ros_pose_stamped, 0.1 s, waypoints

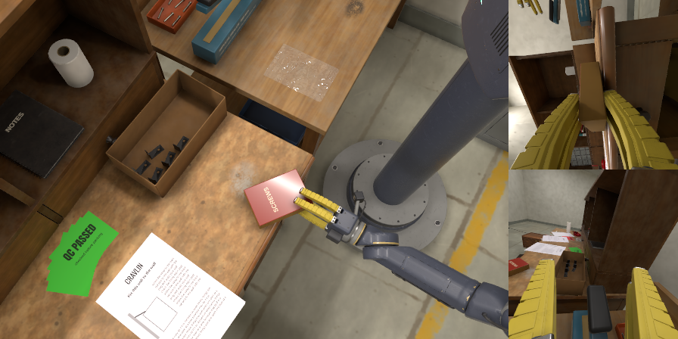R 632 -300 296, 71 70 -7, 70 -71 11, 110. L 478 204 19, 80 -60 0, 0 0 -100, 33. Camera 629 532 1120, -4 -36 -93, -100 9 0
right_pose: {position: {x: 0.6320, y: -0.3002, z: 0.2963}, orientation: {x: -0.662, y: -0.312, z: -0.644, w: 0.223}}
right_gripper: {position: 0.1101}
left_pose: {position: {x: 0.4782, y: 0.2038, z: 0.0192}, orientation: {x: -0.316, y: 0.633, z: -0.632, w: 0.316}}
left_gripper: {position: 0.0331}

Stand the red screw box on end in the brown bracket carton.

right_pose: {position: {x: 0.6319, y: -0.3002, z: 0.2963}, orientation: {x: -0.661, y: -0.312, z: -0.644, w: 0.223}}
left_pose: {position: {x: 0.4815, y: 0.2007, z: 0.0581}, orientation: {x: -0.315, y: 0.633, z: -0.632, w: 0.317}}
left_gripper: {position: 0.0031}
